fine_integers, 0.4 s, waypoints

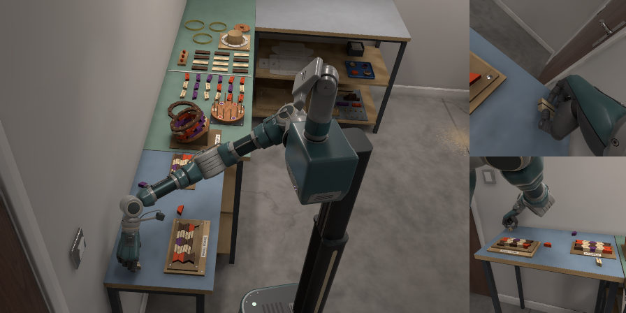R 648 23 24, 1 1 -100, 19 98 2, 6, tips 18 31 107, 18 61 108, 6 44 70, -10 40 62, -21 40 56. Base. Camera 570 1023 1433, -18 -72 -67, -98 20 5
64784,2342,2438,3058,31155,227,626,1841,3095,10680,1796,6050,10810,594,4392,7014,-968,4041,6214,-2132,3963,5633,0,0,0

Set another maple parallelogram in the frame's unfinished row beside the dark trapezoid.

60960,1706,6016,8171,30320,206,0,1828,3603,10334,1951,5333,10437,596,4394,6608,-964,4094,5793,-2055,4060,5353,-10,13,0
